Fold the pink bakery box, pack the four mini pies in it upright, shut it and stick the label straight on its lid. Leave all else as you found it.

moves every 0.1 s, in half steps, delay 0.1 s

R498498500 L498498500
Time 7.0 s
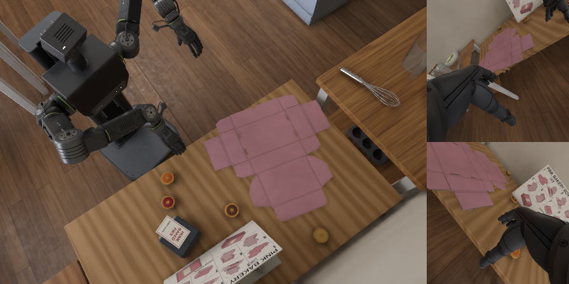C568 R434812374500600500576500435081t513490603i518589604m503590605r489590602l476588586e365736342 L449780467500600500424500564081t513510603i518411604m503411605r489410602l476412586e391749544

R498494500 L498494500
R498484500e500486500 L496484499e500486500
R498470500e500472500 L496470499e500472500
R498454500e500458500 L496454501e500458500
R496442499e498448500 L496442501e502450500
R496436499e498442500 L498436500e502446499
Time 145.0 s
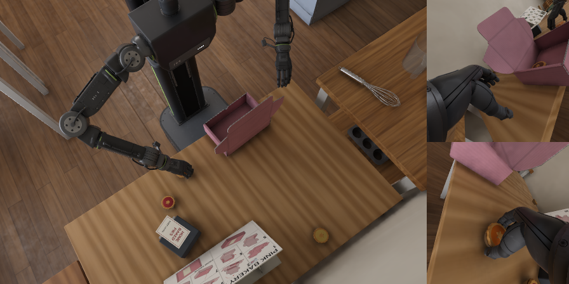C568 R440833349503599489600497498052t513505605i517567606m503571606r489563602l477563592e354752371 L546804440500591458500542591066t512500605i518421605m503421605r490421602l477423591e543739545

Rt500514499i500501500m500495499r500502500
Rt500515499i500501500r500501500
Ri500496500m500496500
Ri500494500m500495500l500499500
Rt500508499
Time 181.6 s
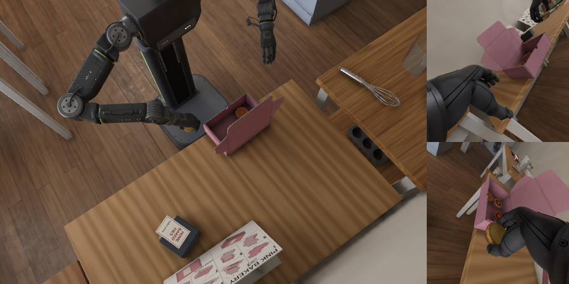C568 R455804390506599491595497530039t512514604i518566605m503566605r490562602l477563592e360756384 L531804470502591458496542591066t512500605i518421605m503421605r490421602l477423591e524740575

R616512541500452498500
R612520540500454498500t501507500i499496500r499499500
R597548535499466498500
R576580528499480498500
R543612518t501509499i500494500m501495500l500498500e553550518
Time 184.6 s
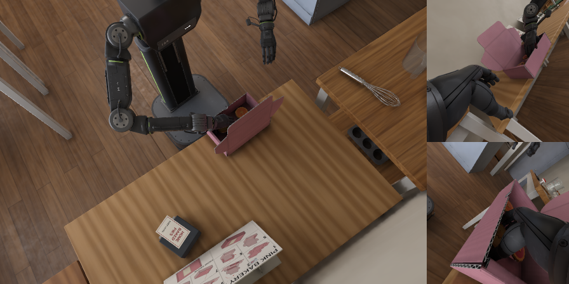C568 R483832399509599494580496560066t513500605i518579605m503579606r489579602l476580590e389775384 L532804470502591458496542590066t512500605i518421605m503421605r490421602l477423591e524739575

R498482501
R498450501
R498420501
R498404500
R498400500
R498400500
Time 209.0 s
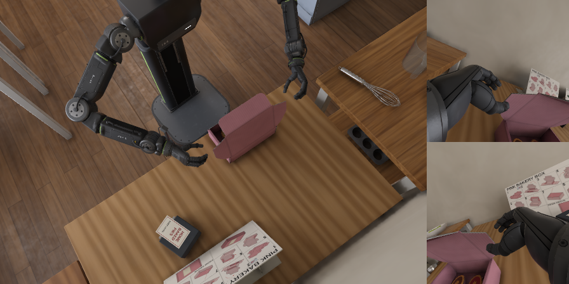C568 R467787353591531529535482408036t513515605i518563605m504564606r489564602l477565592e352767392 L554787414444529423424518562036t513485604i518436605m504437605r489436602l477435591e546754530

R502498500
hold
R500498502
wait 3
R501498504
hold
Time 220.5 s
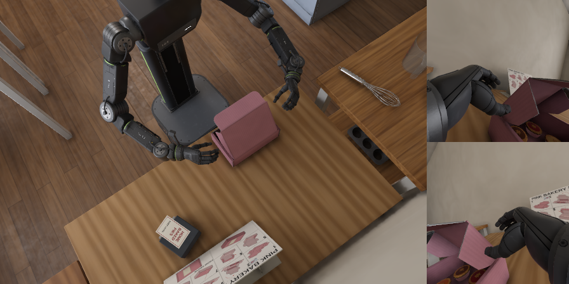C568 R475797361587529540549447431049t513508604i517570606m503570605r489570602l477572592e369796407 L544798409433530432451552570049t512491605i517430605m503430605r489430602l477428592e528790520

hold
hold
hold
hold
R500500500 L500498500
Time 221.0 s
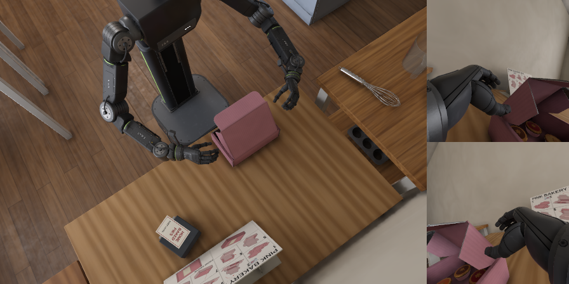C568 R475797361587529539549447430049t513508604i517570606m503570605r489570602l477572592e369796407 L544798409434530432451552570049t512491605i517430605m503430605r489430602l477428592e528790520

hold
L500500500
hold
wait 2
R523504526493500496500 L464500488493500496500
R546510548489500493500 L433502472485498493500e460538485
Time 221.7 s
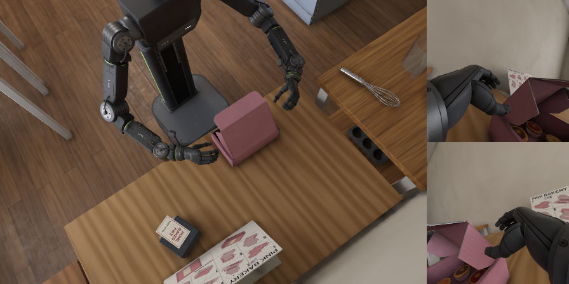C568 R476797361587529539549447431049t513508604i517570606m503570605r489570602l477572592e370796407 L544798409434530431451552570049t512491605i517430605m503430605r489430602l477428592e527790519

R560512561489500493500 L418504465e455542481
R553510555493500494500 L429504469489500493500
R530514546488500491500 L448512486486500491500
R508520535479498485500 L462522504477500484500
R493528529470500479500 L474530516470500479500
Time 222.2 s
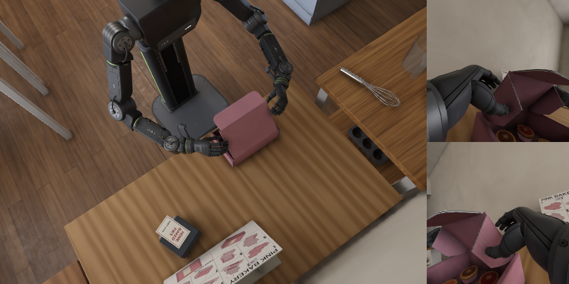C568 R485800371589527537546439435049t512509604i517570606m503570605r489570602l477572592e378803414 L530799403436527428454562564048t512491605i517430605m503430605r489430602l477428592e518798516

R486532524467500474500t501500500 L479532520467500476500
R487534522466500472500 L483534519465500475500t502501500
R488534518465500475500 L486534517467500474500
R489526512465496490500 L493526513480506471500
R490514506468490507500 L498514510497510467500
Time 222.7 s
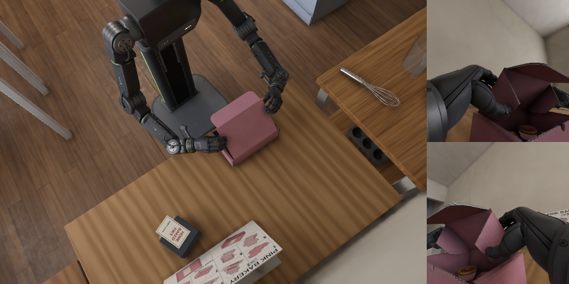C568 R483806376593520532534418453049t512509604i517571606m503570605r489570602l477572592e386808424 L527806407440520423467582547050t512492605i517429605m503430605r489430602l477428592e509804512

R489504502467488519500 L500504508509512463500i500502500
R490500500468486523500i501498500m500499500e477478458 L502500509513514462500t501499500
R490498500467486525500 L502500511513514460500
R492496500467486525500 L502498511513514460500i500501500r500502500l500501500
R492498500466486525500t501502501 L502498509515512460500t500494500i500503500m500502500r500505500l500505500
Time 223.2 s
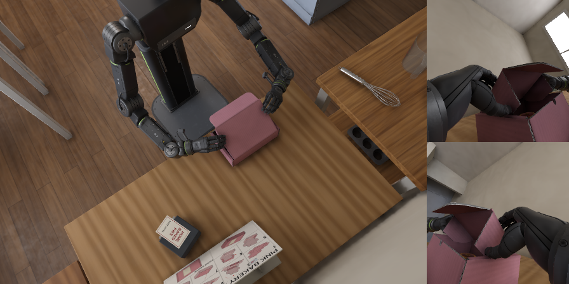C568 R481808376585541533549416477050t513508604i518571605m503570605r489570602l477572592e381804416 L527808409441540430495585553051t513492605i517429605m503430605r489430602l477428592e518798513

R490498500466486525500 L502496509515512462500t500489499i500506499m500503499
R492498500467486525500t499501500i500497499 L503496507515514462500t499500500i500502500m500500499r500498500l500498500
R491496502467486525500t499500500 L500496508513514462500t499504500m500499500
R493494503468488523500 L500496508513514462500
R491494502468486523500t499499500i500497500 L498494508513514460500
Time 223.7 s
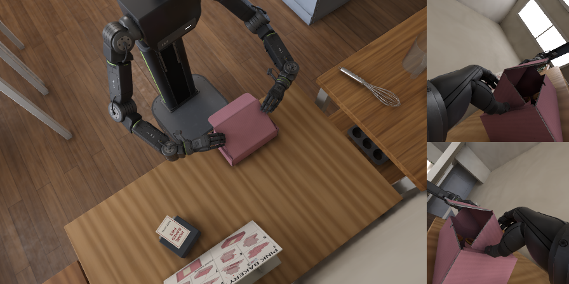C568 R480809376573563528565424502048t513510605i518571605m503570605r489570602l477572592e376797406 L528809410449562440523576560047t513489604i517429605m503431605r489430602l477428592e526792515

R493494503468486523500 L498494508513514460500i501502500
R493494503468486523500i500497501 L499492506512512464500
R495496503478492517500 L499496504510508476500e515482495
L499498504505504487500
Ri500497500
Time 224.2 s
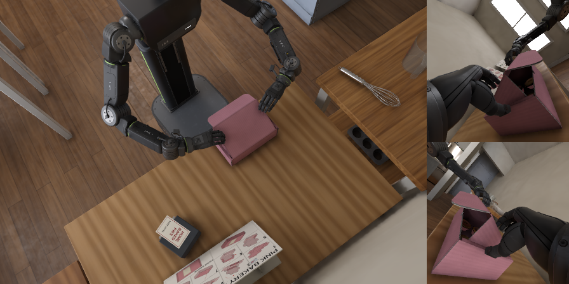C568 R478809376559578519575438523048t512509605i518570605m503570605r489570602l477572592e373791399 L528808412462578450546563563049t512491604i518430605m503430605r489430602l477428592e531786515

Li500502500
L500498502
hold
Ri500497500
Li500502500
L497498503
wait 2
L498498501
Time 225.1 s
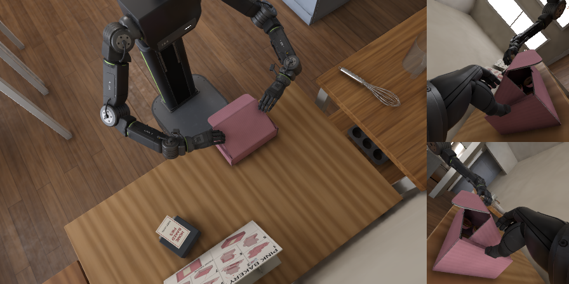C568 R478809376559579518575438523048t512509605i517570605m503570605r489570602l477572592e373791399 L528808412463578450547562563048t512491604i518430605m503430605r489430602l477428592e531786516

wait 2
Le513486499
L498498501500502500500e530462505
L498498501i500501500e546440506
Le548430505
Le545428500
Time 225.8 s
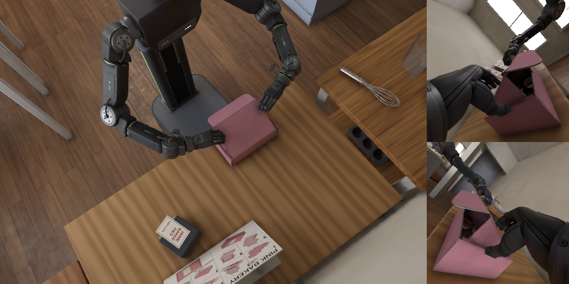C568 R478809376559579518575438523048t512509605i517570605m503570605r489570602l477572592e373791399 L528808412462578451547562563048t512491604i518431605m503430605r489430602l477428592e537778517

Ri500497499 Le540428495
Le535430490
Le530432486
Li500499500e525434481
Ri501498500 Le521436478
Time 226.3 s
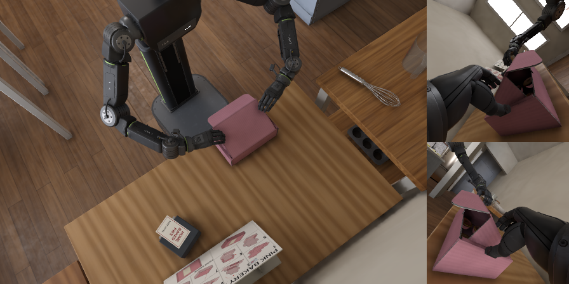C568 R478808376559579518575438523048t512509605i517569605m503570605r489570602l477572592e373791399 L528808412462578450547562563048t512491604i518431605m503430605r489430602l477428592e545764515

Le518438475
Ri501499501 Le515438471
Le512438466
Le509438463
R488498499500494500500 L501490504502496499500t500503500i500497500m500497500r500497500l500497499e508438473
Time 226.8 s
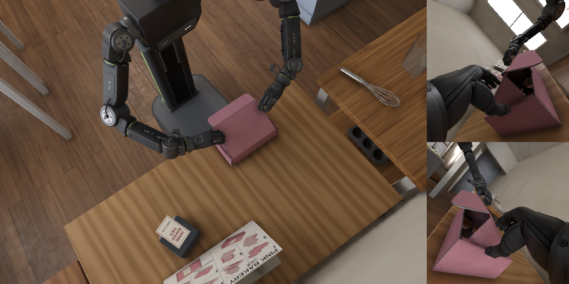C568 R478808376559579518575438523048t512509605i518570606m503570605r489570602l477572592e373791399 L528808412462578450547562563048t512491604i518430605m503430605r489430602l477428592e548750509

R451496489500480500500i500499500 L500460508507484497500e509428504
R424500482498466500500e492488490 L501428515513472497500e511426542
R426522493498456500500i500497500e509490490 L498406518515464497500e506422563
R449540507500456500500i500496500e524494487 L496400519517460498500
R477536511500470500500i500499500e525496487 L492400517517460498500
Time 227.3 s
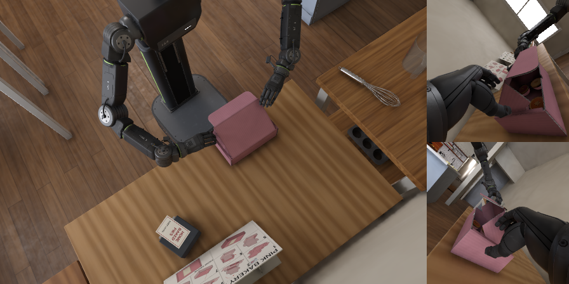C568 R467811375554579530568438539047t512509605i518569606m503570605r489570602l477572592e373789398 L529794414474583451535556575054t512494604i518427605m503428605r489427602l477425591e549735517

Ri500501500 L484406509517460498500
L460420495515462497500l500501501
R498500501 L439438482515462495500
L421458469515462495500l499500500
L414474462517460496500e500494430
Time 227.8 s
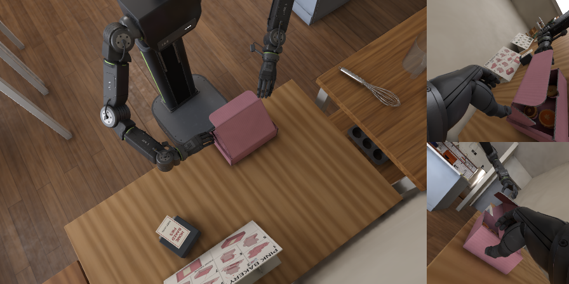C568 R466814376551579534566438544048t512509605i518569606m503570605r489570602l477572592e375789397 L521779413490589456512545588054t512494604i518427605m503428605r489427602l477426592e548724519

L411486457517460498500e495494405
L412492453515460497500e486488382
L413500449515460497500
L414508447513462495500
L413516443511470496500
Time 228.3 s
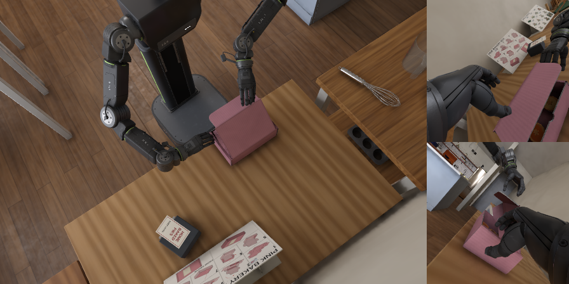C568 R466814375551579534566439544048t512509605i518569606m503570605r489570602l477572592e375789397 L503778403503594466485534593054t512494604i518427605m503428605r489427602l477428592e545722495

L420518445507480497500e450504378
L445514463
L473506484
hold
hold
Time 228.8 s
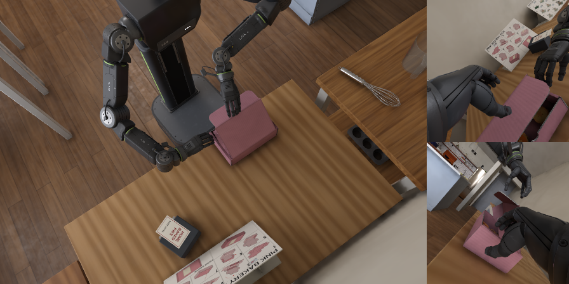C568 R466814375551579534566438544048t512509605i518569606m503570605r489570602l477572592e375789397 L492781395507595470478531592054t512494604i518427605m503428605r489427602l477428592e538723479

hold
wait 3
R499498504 L501500502
hold
hold
hold
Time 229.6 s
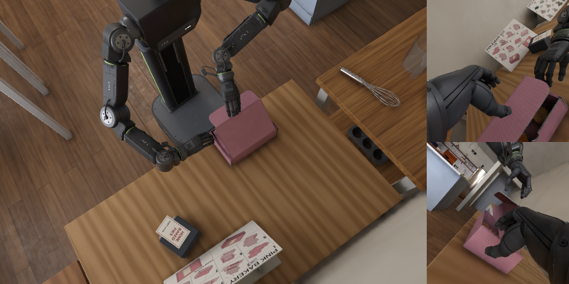C568 R466814375551579534566438544048t512509605i518569606m503570605r489570602l477572592e374789397 L492781395507595470478531592054t512494604i518427605m503428605r489427602l477428592e538723479

R508514508e509500496 L499504504
R515530514e513500495 L499508504
R515536514e515502497 L499514504
R508534508500500500500 L501514504
R501528504 L499516504
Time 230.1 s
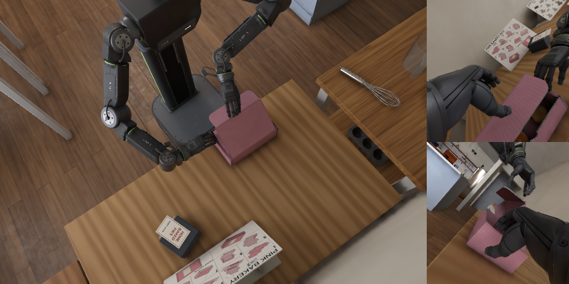C568 R468819377551579534566438544048t512509605i518569606m503570605r489570602l477572592e376789397 L492783396507595470478531592054t512494604i518427605m503428605r489427602l477428592e538724479

R497526503 L499514504
R499522504 L500510502
R501520504i500497500
Ri500495500m501493501
Ri500494500m501491501
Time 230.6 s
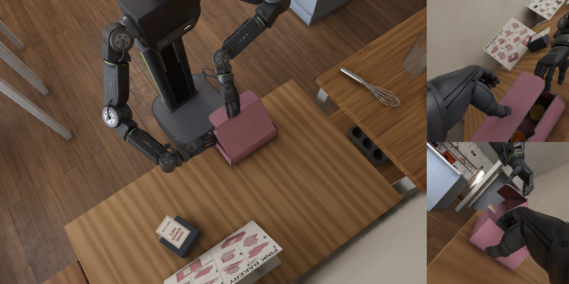C568 R467821376553577535564436543054t512509605i518575605m503576604r489570602l477572592e377790397 L492785396507595470478531592054t512494604i518427605m503428605r489427602l477428592e538726479

Ri500492500m500489501
Rm500488502
Ri499491500m500487502 L501500502
Ri499490500m501486501
Rm501485501 L501508502
Ri500491500m501485500 L499518504
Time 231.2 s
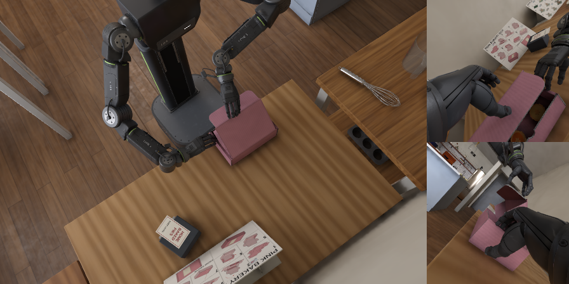C568 R467821376554577535564436543052t512509605i517572605m503575605r489570602l477572592e377790397 L492785396507595469478531592054t512494604i518427605m503428605r489427602l477428592e538726479

Ri500490499m501484499 L499528506
Rm501483499 L496532507
L498536508496500499500e497526493
Ri500490500m501482499 L499542504490500498500
L501548502486500497500t500501500
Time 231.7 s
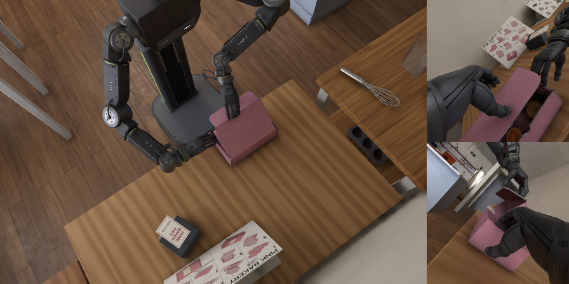C568 R467820377554577535564436543051t512509605i518571605m503573605r489570602l477572592e377790397 L491791397507595469478532592054t512494604i518427605m503428605r489427602l477428592e538731478

Rm501482498 L504552501484500496500
Rm500481498 L507548496482500496500
L512542491482500496500
Rm500480497 L517534481490500498500e497530497
Ri500490499m501480497 L523528472504500501500t500498500e493504488
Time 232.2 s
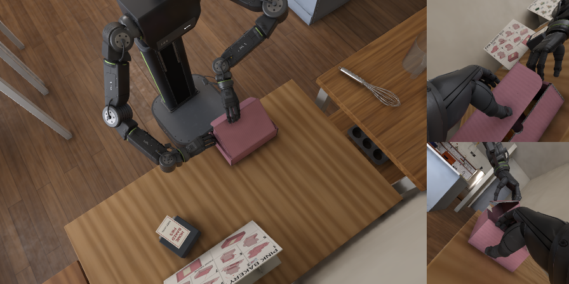C568 R467820377554577535564436543050t512509605i517570605m503573606r489570602l477572592e377790397 L492800396510590458479543588057t513496604i518427605m503428605r489427602l477428592e538742478

Rm501480497 L518524477502500500500t499497500
Rm501479496 L508526494491500496500
L498532510475500492500t498495500
Rm501479496 L492534517467500490500t497494501
Rm501478496 L493530515471500493500
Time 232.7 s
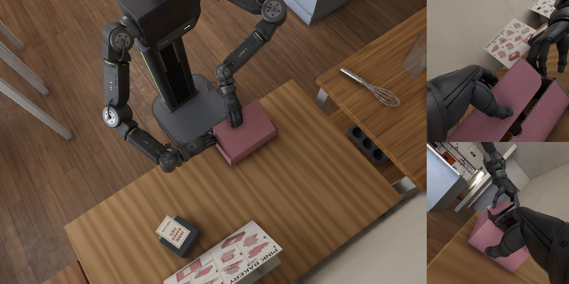C568 R468820377554577535564436543049t512509605i518569605m503572605r489570602l477572592e377790397 L494806394512587453480549585057t514497604i518427605m503427605r489427602l477428592e538749479

Lt497495500
Lt498495500l500497499
Ri500492500 Lt498496500
Rm501478495
Rm501477495
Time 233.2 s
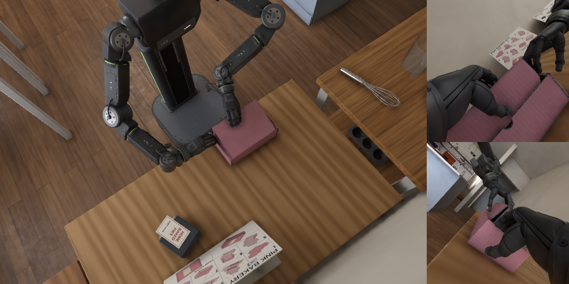C568 R468820377554577535564436543049t512509605i518569605m503572605r489570602l477572592e377790397 L493809395513582444481557580054t512494605i518427605m503427605r489427602l478427592e537754480

L503500503
L506500518502500500500t498497500
L511500533504500501500e515486522
Rm501476494 L514498544
Ri500493500 L512502548504500501500t499500500i500503500
L503516540504500501500t501502500
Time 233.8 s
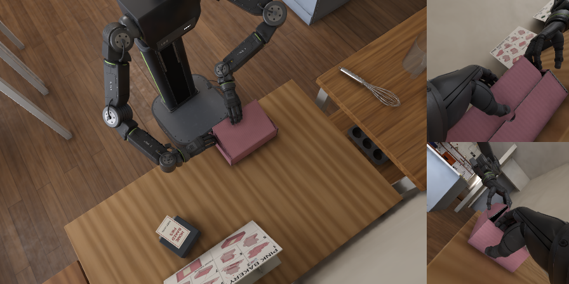C568 R468820377554577535564436543049t512509605i518569605m504572605r489570602l477572592e377790397 L495808401513583445481556580054t511491605i518424605m503426605r489427602l478426592e540752484

Rm501475494 L498532526t502503500i500505500
L494544517i500506501m500503500
L493548511i499506501
L496548507m500503500e491546512
Rm500475493 L497544505i499505500e491544512
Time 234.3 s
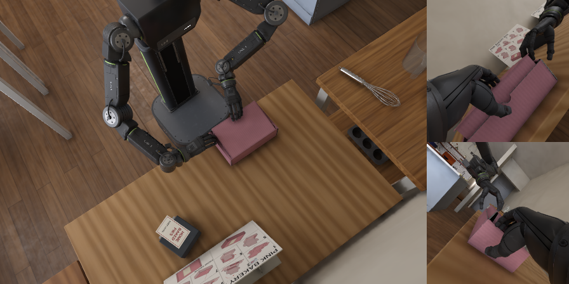C568 R468820377554577535564436543049t512509605i518569605m504571605r489570602l477572592e377790397 L494815406513583446480555581055t513494605i518426606m503427605r489427602l477426592e540758487

Ri499494500 L499530504
Rm500474493 L500516502
hold
Ri500495500
Li501502500
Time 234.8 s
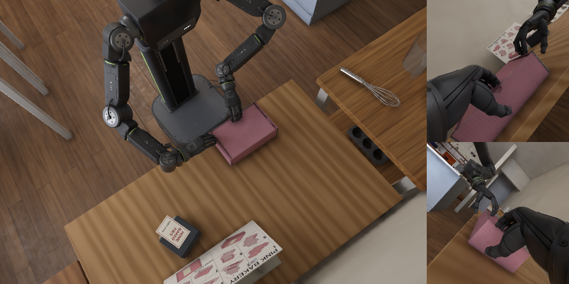C568 R468820377554577535563436543048t512509605i517569605m503571605r489570602l477572592e377790397 L494820406513583446480555581054t513494605i517429606m503427605r489427602l477426592e539762488

Li501501500
Rt500499500m501477494r500499500l500499500 Lt500501500r500501500
R499496504497510503500t500505500i501499500m501493499r500494500l500494500 L502474499504508499500t500496500i500499500m500501500r500505500l499503500
R497456503498524500500t500511500i501500500m501498500r500489500l500489500 L506432499511522498500m500501500l499503500e527426515
R487424493499536494500t500504500m500499500r500495500l500496500 L527406508515536497500m500499500r500505500l500502499e544384541
R472402477501542488500t501507499i500493500m500498500r500497500l500498500 L551408528519542498500t500496500m500499500r500505500l500499499
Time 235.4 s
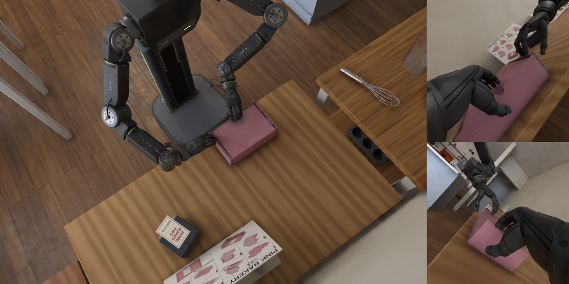C568 R468817376556577531567436538040t512515605i518568605m504568605r489563602l477564592e370789399 L495815406510585449487552584051t513491605i518428606m503428605r489431602l477431593e543753490

R453420454499546485500t501507498i500490499m500495499r500497500l500498500 L579434547519544498500t500496500i500499500r500505500l499498498
R438452432499546485500t500502500i500498500m500497500r500498500 L601460558519544498500t500496500r500505500l499496499
R429480416502546484500t500501500i500497500m500496500r500498500 L615482561519544498500t500496500r500505500l499494498
R425498407502546484500i500498501m500496501 L619492560519544498500t500496500i500499500r500505500
R425502405502546484500i500496500e473516537 L619496560521544499500t500496500r500505500
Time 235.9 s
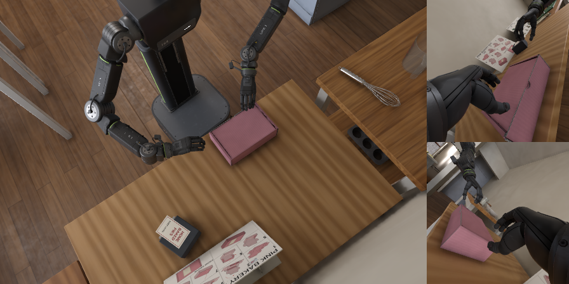C568 R457804364571570510568429516031t513519604i518562605m503564605r489560602l477562592e356786404 L513804415497591460516540590046t513486605i518427606m503427605r489439602l477427592e549734513

R424504404500546484500t500502500m500499500 L619496562521544499500t500496500r500505500
R423504406500546484500t501518495i499491497m500496498 L619496562521544499500t500496500i500499500r500505500e497470530
R423504406500546484500t500499500i500499500m500499500 L619496562519544496500t500496500r500505500e499496520
R425504405501546486500t500496501i500502501m500498501 L597498551517536498500t500496500r500505500e501512515
R425504405501546486500m500500501 L560500532t500496500i500499500r500505500
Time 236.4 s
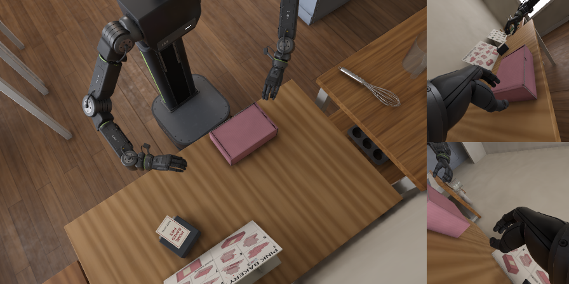C568 R441805343578561485561421494018t513526603i517555605m503560605r489560602l477561592e354790411 L538803428488596474545528585041t513480605i518426606m503427605r489446602l477425591e549729521

R425504405501546486500m500499500 L525502516t500496500r500505500
R425504407500548484500 Lt500496500i500499500r500505500
R439502424499538487500 Lt500496500i500499500r500505500
R463502457500524492500 L500500502500500498500t500497500i500499500r500505500
L500500502t500496500i500499500r500505500
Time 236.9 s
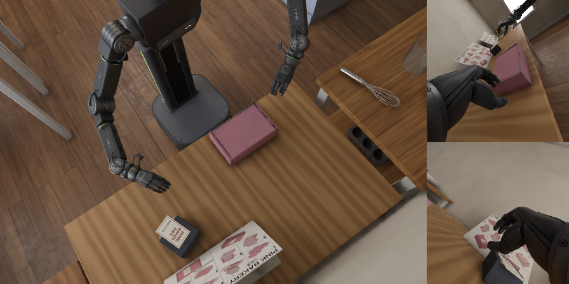C568 R427805324575553462548416476026t513520605i518559606m503559605r489560602l477561592e357793412 L543803430487597479550525583036t513474605i518425606m503427605r489454602l477425591e549730521

Lt500496500i500499500r500503500
Lt500496500i500499500
Lt499496500i500498500
Lt499495500
Lt500495500
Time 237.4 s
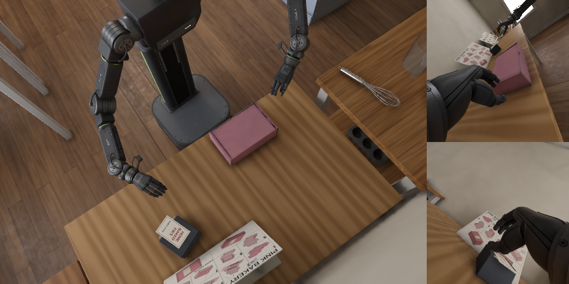C568 R426805322575553460546415475026t513520605i518559606m503559605r489560602l477561592e357793413 L543803430487597479551525583031t513469605i518423606m503427605r489458602l477425591e549730521

Li500499500r500498500
L498500501t501489495i500506500m500504499r500474500l500502501
Lt500498500i500501500m500503500r499486501l500504500
Li500503499m500505500r500506499l500506500
Li500503500m500505501r501508499
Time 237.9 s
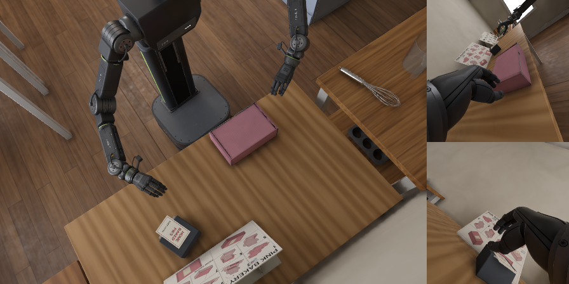C568 R426805322575553460546415475026t513520605i518559606m503559605r489560602l477561592e357793413 L543803430487597479551525583021t513461604i518425606m503430605r489442603l477428592e549730521

Lt500501500i500504500m500505500r501507499l500505500
Li500505500m500505500r501506499l500506500
Li500504500m500506500r500505500l500506500
Li500505500m500505500r500505500l500505500 B503498498
Li500505500m500505500l501506500 B512491492
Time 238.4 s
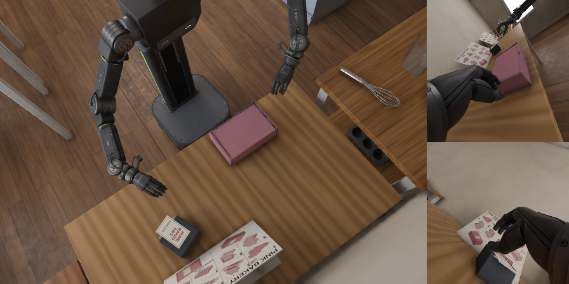C568 R426805322575553460546415475026t513520605i518559606m503559605r489560602l477561592e357793412 L543803430487597479551525583016t513463604i518431605m503438605r489456602l476437592e549730520

Li500505500m500505500l501506500 B525481483
R498506491 Li500505500m500505500r500501500l500505500 B535473476
L497502487i500505500m500505500l500505500 B537471475
Li500506500m500505500l500505500 B532476478
Li500506500m500505500l500505500 B521485486
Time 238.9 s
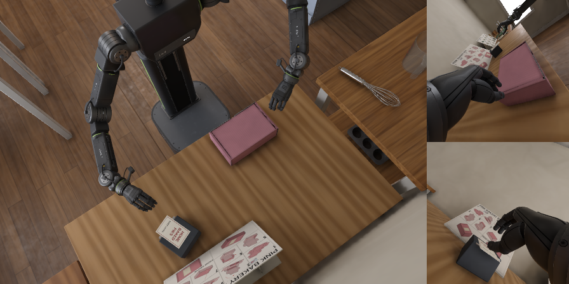C568 R414806303572553455545415471026t513520605i518559606m503559605r489560602l477561592e351793397 L538804402486597480556524579008t513463604i518439605m503446605r489458602l477445592e551730490

Li500506500m500506500l500505500
Li500506500m500506500l500505500
Li500506500m500506500l500505500
Li500506500m500506500l500505500
Li500506499l501504500
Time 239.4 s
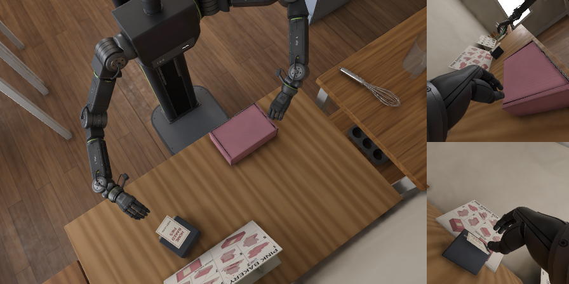C568 R411805301571553453544415471026t513520605i518559606m503559605r489560602l477561592e350793396 L537803399486597480557525578000t513463604i518448606m503454606r489458602l476453592e551730487

Li500506499m500503499
Li500505500m500502499
Li500504500l500501500
Li500505500
Lt501489496i499505498m500503499
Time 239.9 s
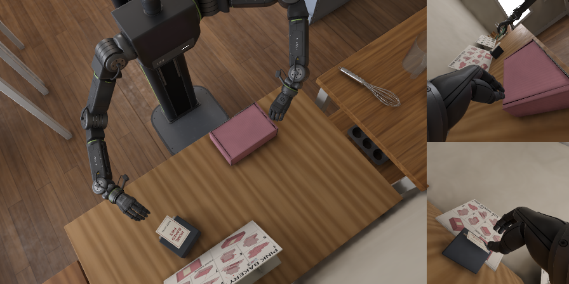C568 R411805300571553454544415471026t513520605i518559606m503559605r489560602l477561592e350793396 L537803398486597480558525578000t513464605i518455606m503457605r489458602l477456592e551730487

Lt500494498i500502498m500502499
Li500501499
Rr500499500l500499500 Li500502499
R509512498t500494500i500505500m500505500r500505500l500505500
R523532489t500491500i500509500m500509500r500509500l500507500
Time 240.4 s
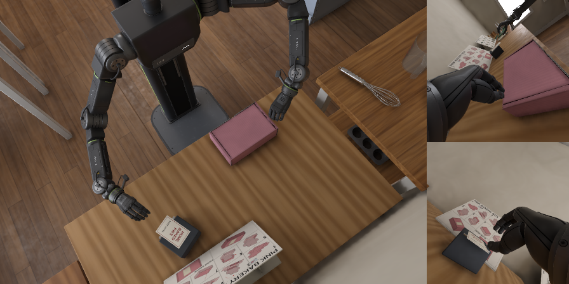C568 R411805300571553454544415471026t513520605i518559606m503559605r489559602l477561592e351793395 L537803398486597480558525578000t512463604i518454606m503458605r489458602l477456592e551730487

R537552482l500507500
R544560479l500504500
R537550484l500502500
hold
hold
